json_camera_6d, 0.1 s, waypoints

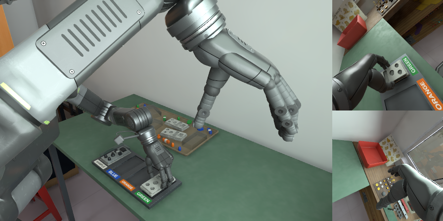R 106 18 380, 3 89 45, 99 4 -14, 96, tips 15 -12 123, 21 106 124, 4 106 125, -13 107 122, -28 104 102. L -29 240 907, -1 88 48, -71 -34 62, 46, tips 15 -17 124, 23 -79 125, 6 -79 125, -10 -42 56, -22 -41 51. Base. Camera 661, -3 -89 -45
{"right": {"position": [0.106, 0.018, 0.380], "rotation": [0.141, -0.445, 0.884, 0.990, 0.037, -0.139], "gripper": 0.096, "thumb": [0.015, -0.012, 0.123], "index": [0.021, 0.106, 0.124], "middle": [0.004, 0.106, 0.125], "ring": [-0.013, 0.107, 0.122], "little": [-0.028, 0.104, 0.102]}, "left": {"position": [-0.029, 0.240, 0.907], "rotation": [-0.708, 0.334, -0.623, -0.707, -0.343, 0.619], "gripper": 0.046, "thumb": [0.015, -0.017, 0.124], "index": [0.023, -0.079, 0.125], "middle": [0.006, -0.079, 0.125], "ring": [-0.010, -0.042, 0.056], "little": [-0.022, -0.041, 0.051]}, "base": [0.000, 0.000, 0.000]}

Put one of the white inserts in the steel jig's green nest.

{"right": {"position": [0.107, 0.018, 0.380], "rotation": [0.143, -0.448, 0.883, 0.989, 0.037, -0.142], "gripper": 0.096, "thumb": [0.015, -0.012, 0.123], "index": [0.021, 0.106, 0.124], "middle": [0.004, 0.106, 0.125], "ring": [-0.013, 0.107, 0.122], "little": [-0.028, 0.104, 0.102]}, "left": {"position": [-0.029, 0.245, 0.909], "rotation": [-0.707, 0.334, -0.623, -0.707, -0.343, 0.619], "gripper": 0.032, "thumb": [0.016, -0.030, 0.122], "index": [0.023, -0.072, 0.125], "middle": [0.006, -0.072, 0.124], "ring": [-0.010, -0.043, 0.056], "little": [-0.021, -0.040, 0.052]}, "base": [0.001, 0.000, -0.001]}
